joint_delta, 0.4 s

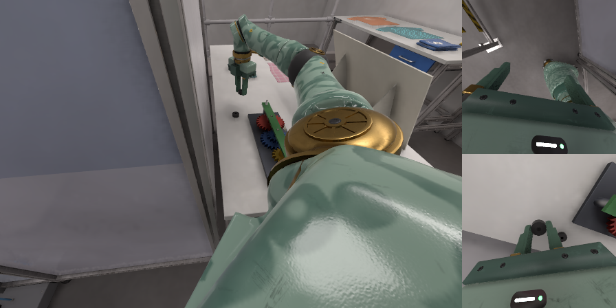R joints 79 78 -57 55 -141 118 -132, 425 -695 924, -1 -2 -100, -92 39 0, 28. L joints 2 132 0 118 144 -73 44, 410 389 998, 0 0 -100, 0 -100 0, 110. Torso joints 248. Base. Head -62 48. Camera 143 -70 1280, 31 -59 -74, -88 -47 0

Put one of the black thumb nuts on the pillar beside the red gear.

R514617488658534559359487 B500500500
